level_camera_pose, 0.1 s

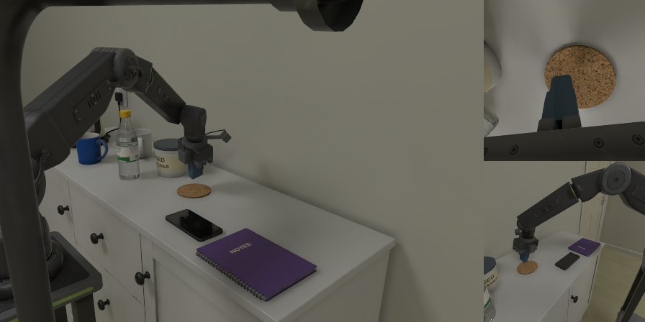R -124 409 1093, -2 96 27, 70 20 -69, 0. Camera 464, 1 32 95, 100 -3 0
R469602523498596527570520431000

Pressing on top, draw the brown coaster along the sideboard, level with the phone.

R471606525498596527570520431000
